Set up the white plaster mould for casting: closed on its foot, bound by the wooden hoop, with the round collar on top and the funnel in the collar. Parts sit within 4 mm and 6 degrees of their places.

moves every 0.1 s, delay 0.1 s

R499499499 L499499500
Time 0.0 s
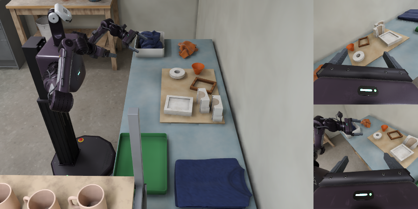C541 R426709607547556569581504442110e389706494 L472740684587534464452536420110e364767733

R499497500 L499496500
R498490500e501491500 L499490499e501490501
R498482500e500483500 L498482499e500482500
R498476499e500478500 L498475499e501477501
R498474499e501477501 L498473500e503475503
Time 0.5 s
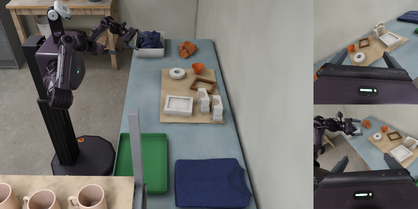C541 R426703607547556569581504442110e389702494 L472734684587534464452536420110e364763734

R499476499e501479501 L499476500e502477502
R499480500e501481500 L499480500e500480500
R499486500e499483499 L499486499e496484497
R499493499e498491498 L498493499e496492497
L498498499
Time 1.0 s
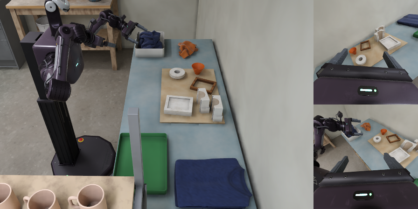C541 R426693607547556569581504442110e389690494 L472724684587534464452536420110e364751734

hold
hold
hold
R498499500
B500498504
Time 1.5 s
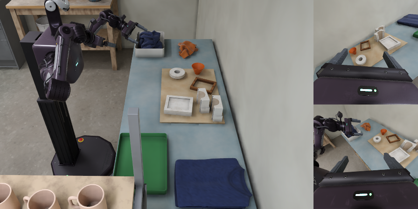C541 R427692607547556569581504442110e389690494 L472724684587534464452536420110e364751733

B501495512
B501491522
B502487530
B502484538
B503481546
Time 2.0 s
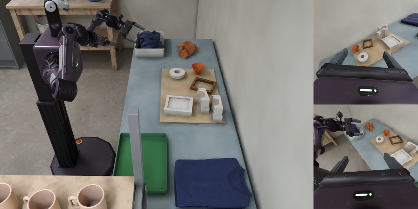C541 R427692609541556572585504448110e396689493 L467724689589534470458536417110e357751731

B504478553
B505475559
B505473565
B505471570
B506469574
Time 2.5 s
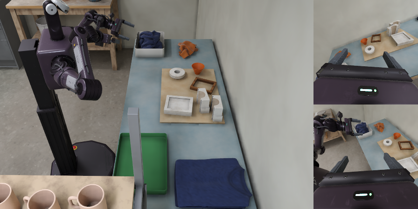C541 R429692613527556579594504465110e423689494 L452724699593534488475536410110e335751718

B506468577
B506467579
B506466581
B507466581
B507466581
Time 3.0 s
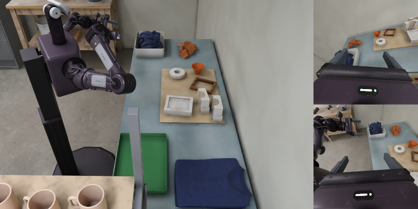C541 R430692621500556583600504498110e459689505 L424724710592534519506536407110e310751694

B506467579
B506468576
B506470573
B505472569
B505474563
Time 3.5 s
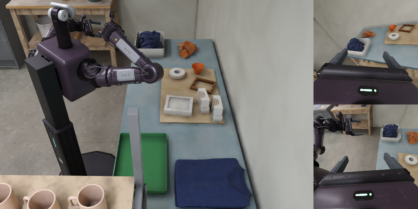C541 R430692628478556580597504524110e491689526 L400724712584534543530536412110e293751662

B504476557
B503479550
B503482543
B503485535
B502489527
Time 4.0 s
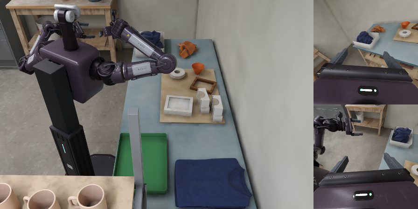C541 R428692633461556574590504544110e509689546 L382724709573534559548536420110e286751638

B501492519
B500496510
hold
hold
hold
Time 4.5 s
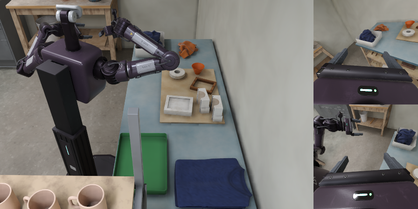C541 R427692634457556571587504549110e513689553 L376724707569534564553536423110e286751630

hold
hold
hold
hold
hold
R506500496500500500460
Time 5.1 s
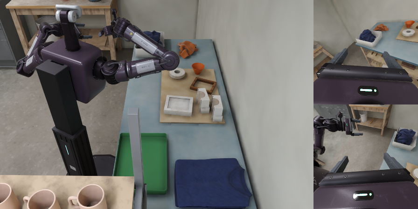C541 R427692634457556571587504549110e513689553 L376724707569534563553536423110e286751631

R514501494500501500460
R527503490500502500460
R537505485500503500500
R544506482500504499460
R548507482500504499460
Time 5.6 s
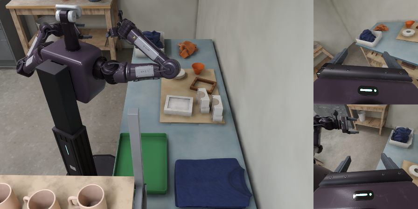C541 R437694631459556572588504547086e513696539 L376724708569534563553536423110e286751631

R549507482499504500467
R549508483499504500500
R548510483499505499500
R548511483499505499500e477506468
R547512483499505499500e480505475
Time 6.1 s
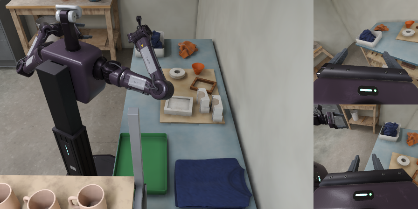C541 R465698623466557575592503540039e501704509 L376724707569534563553536423110e286751631

R547514483500505499500e480505479
R547516483500505499500
R547516483499505499500
R546518483499505499500
R545519484499506499500
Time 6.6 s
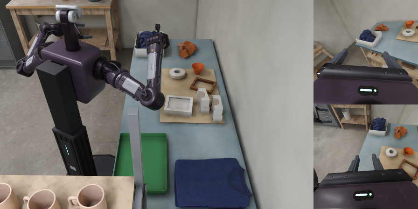C541 R491706615473558577595503531039e491705497 L376724707569534563553536423110e285751631

R545520484499506499500
R544522484499505499500e496496497
R544523484499505499500e499497500
R544524484499505499500
R542525484500505500500
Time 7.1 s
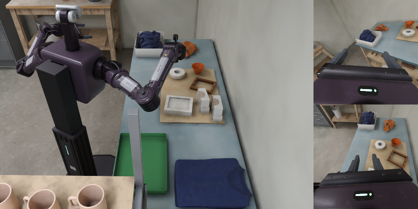C541 R517718607481559578597502522039e487702494 L376724707569534563553536423110e285751631

R541526485500505500500
R541527485499505499500
R540528485499505499500
R539529486499505499500
R539530486499505499500e512502509
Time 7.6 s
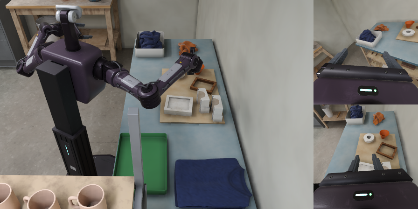C541 R541733600488560579599502514039e489700496 L376724707569534563553536423110e285751631

R539530486500504499500e514503512
R539530486500504499500e515503515
R537532485499504500500e517504515
R537532486499504499500
R537531487500504499500
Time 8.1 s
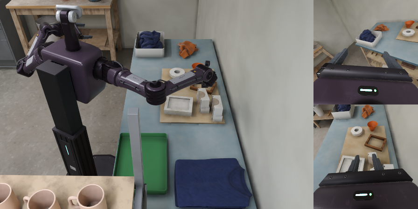C541 R563751593494561579600501506039e496701503 L376724707569534563553536423110e286751631

R537532487499504499500
R536531487499504499500
R535530487
R530527489500502500500
R524522492500503500500
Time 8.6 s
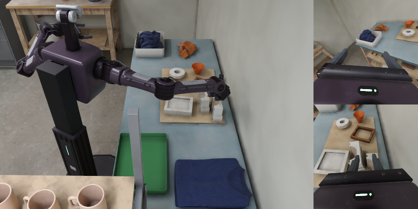C541 R584769587499561579600500501039e507706519 L376724707569534563553536423110e286751631

R516513495
R508506497
R503501498
hold
R498499500
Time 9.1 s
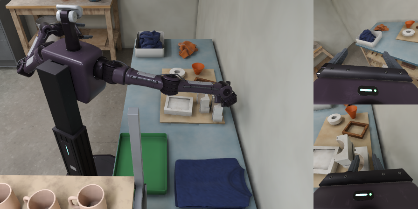C541 R593776585501561579600500498039e512712534 L376724707569534563553536423110e286751630

hold
hold
hold
hold
R497498500
R496497499
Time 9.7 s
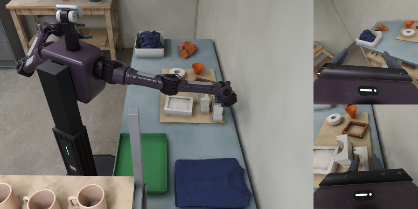C541 R593776584501561579600500498039e512712534 L376724707569534563553536423110e286751630

hold
hold
hold
R498503502
R498509502499500499500
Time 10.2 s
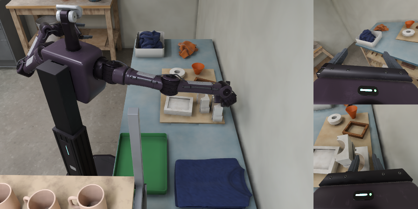C541 R592776584502561579600500498039e512712532 L376724707569534563553536423110e286751630

R497514501
R497516501
R498513500
R499507500
R499502499
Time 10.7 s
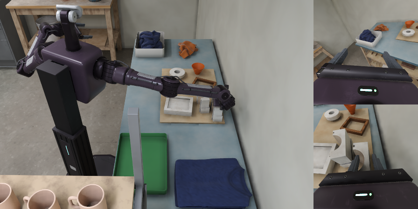C541 R592784585502562579600499498039e512715534 L376724707569534563553536423110e286751630

hold
hold
R498499500500500500461
hold
hold
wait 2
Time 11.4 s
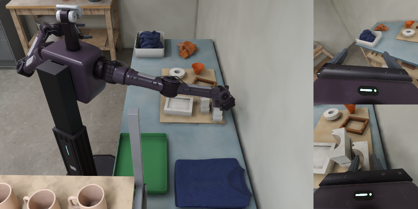C541 R592784585502562579600500498035e512716534 L376724707569534563553536423110e286751630

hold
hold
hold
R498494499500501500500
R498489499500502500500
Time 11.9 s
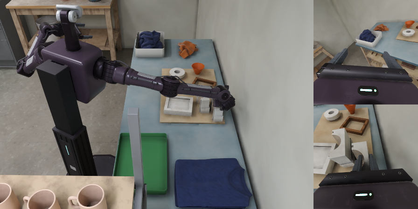C541 R592784585502562579600500498021e512716534 L376724707569534563553536423110e286751630

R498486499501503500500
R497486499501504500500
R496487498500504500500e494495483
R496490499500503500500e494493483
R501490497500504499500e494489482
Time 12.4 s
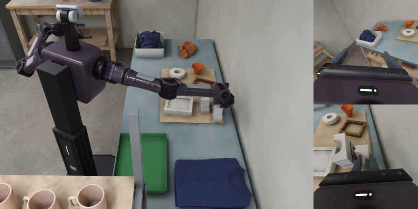C541 R592779585506562578600500492023e510713527 L376724707569534563553536423110e286751630

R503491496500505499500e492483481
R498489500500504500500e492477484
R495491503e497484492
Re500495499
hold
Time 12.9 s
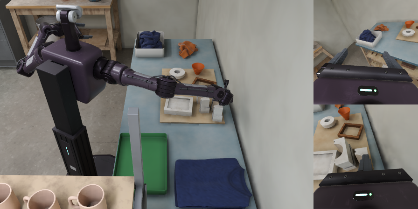C541 R592774585511563577599500486000e507705519 L376724707569534564553536423110e286751630

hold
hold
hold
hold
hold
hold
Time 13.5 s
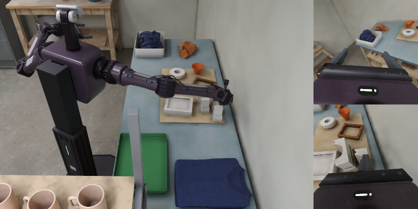C541 R593774585511562578599500486000e507705519 L376724707569534564553536423110e286751630

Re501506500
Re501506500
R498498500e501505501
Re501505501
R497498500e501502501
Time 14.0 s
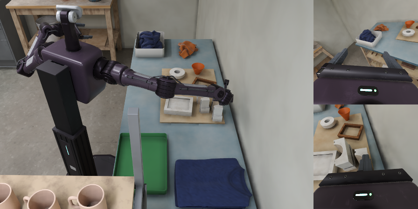C541 R593774585511562577599500486000e507706519 L376724707569534564553536423110e285751631

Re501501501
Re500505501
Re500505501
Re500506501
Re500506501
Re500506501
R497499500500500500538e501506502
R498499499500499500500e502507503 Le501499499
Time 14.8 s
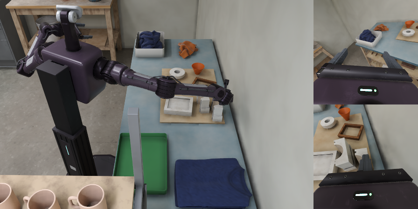C541 R593774585511562577599500486000e507706519 L376724707569534563553536423110e285751631

R498500499500498499500
R498502499501497499500e504510509
R497504499501496500500e506506512 Le500500499
R498501500500496500500e505501509
R498500500500496500500e504498508
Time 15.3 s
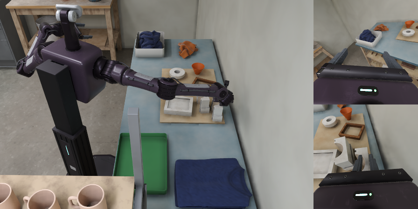C541 R593775585509561578599499489021e509710522 L376724707569534563553536423110e286751630

hold
hold
hold
hold
hold
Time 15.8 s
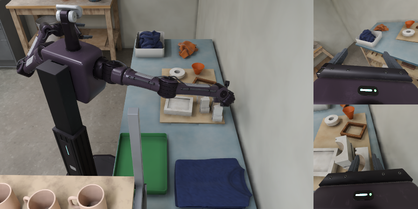C541 R592776585505561579600500493038e509709524 L376724707569534564553536423110e286751630

hold
R499499500
hold
hold
R499499499
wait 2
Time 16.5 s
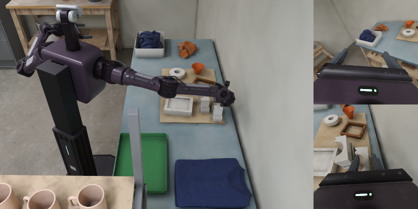C541 R593776585505561579600500493038e510710525 L376724707569534563553536423110e286751630

R498504500
R498509500
R497513500
R498515500500500500500
R499512499
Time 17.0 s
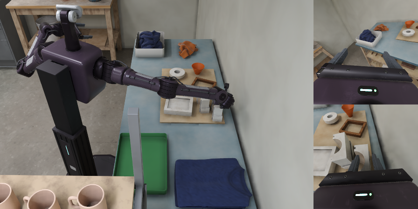C541 R592780585505561579600500493038e509711525 L376724707569534563553536423110e286751630

R499507500
R498502500
hold
hold
R499499499500500500462
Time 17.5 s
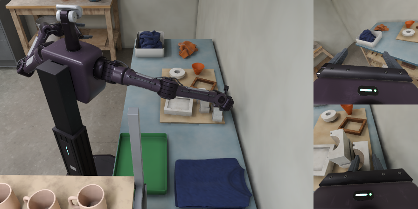C541 R592784585505562579600500493038e510712525 L376724707569534563553536423110e286751630

hold
hold
hold
hold
hold
hold
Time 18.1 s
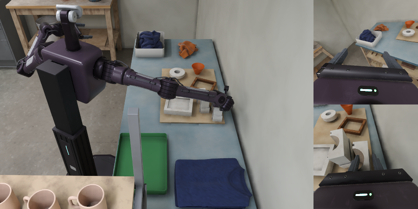C541 R592784585505562579600500493038e510712526 L376724707569534563553536423110e286751630

hold
hold
hold
hold
hold
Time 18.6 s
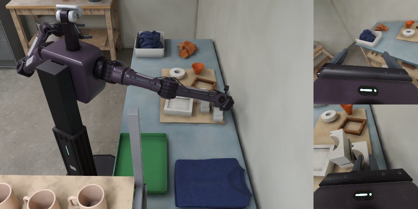C541 R592784585505562579600501493022e510712526 L376724707569534564553536423110e286751630

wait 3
Re501505504
hold
Re502506507
R499497499
R499492499500501499500
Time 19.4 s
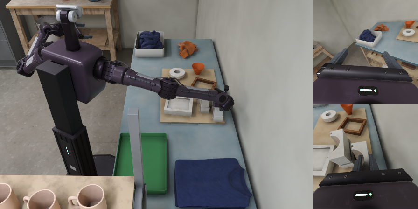C541 R592784585505562579600501493021e510714528 L376724707569534564553536423110e286751630

R499486499500503499500
R499480498500506500500
R498477499500507500500
R497475500501507499500
R495470501501510500500e489469482 Le500499502
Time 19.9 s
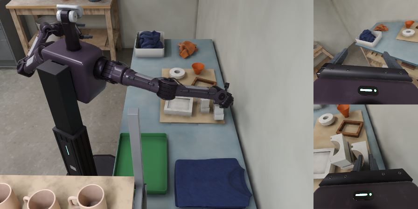C541 R593778584511563577599500486021e508708520 L377724707569534563553536423110e286751630

R494464500501514500500e485462481
R492460500501517500500e482466480
R489462500501517501500e480472481
R486466500501517501500e480475484
R483471501501517500500
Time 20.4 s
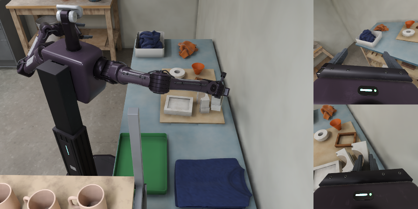C541 R590761585531562572592501460021e499690509 L376724707569534564553536423110e286751630

R481474502501517500500
R478477503501516501500
R475482503501516501500
R473486503501517500500
R471491503501517500500
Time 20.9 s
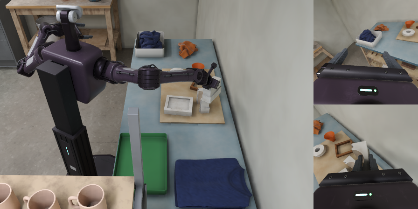C541 R580749586552562559574502432021e487679501 L376724707569534564553536423110e286751631

R471493503501517500500
R471497503501517501500
R471499503501517501500
R470502504501517500500
R470503504501517500500
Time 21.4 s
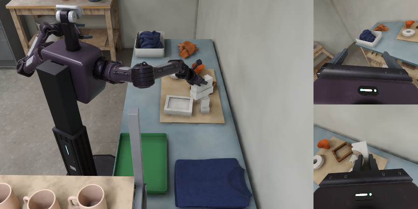C541 R565747587568562539547503412020e482675499 L376724707569534564553536423110e286751631

R469505503501517501500
R470506503501516500500
R476506502501513500500
R483505501500510500500
R486504501500508500500
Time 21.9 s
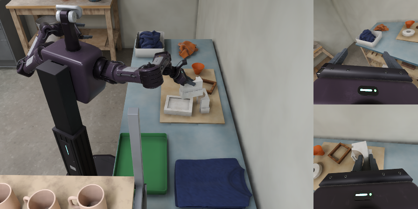C541 R550750588576562518519504402020e492680505 L376724707569534564553536423110e286751631

R487504501500507500500e523518520
R487504500500507500500e520508523
R489505497501507500500e513493524
R490505497501506500500e508481526
R490504500500505500500e507474531
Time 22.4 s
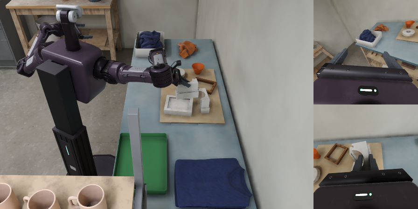C541 R544753589578562508507504400020e502685516 L376724707569534564553536423110e286751631

R490504501500505500500e505473533
R490505501500504500500e503478533
R490504501501504500500e501481533
R489504500501505500500e500481536
R487511500500507500500e500479551
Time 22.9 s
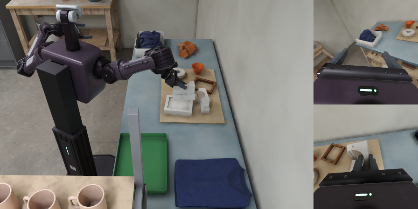C541 R539757589578562499496505400020e504672533 L376724707569534564553536423110e286751631

R484520500500511500500e499482571
R484525501500510500500e496490573
R488525501501506500500e495499556
R493520499e496504536
R497512497500501500500
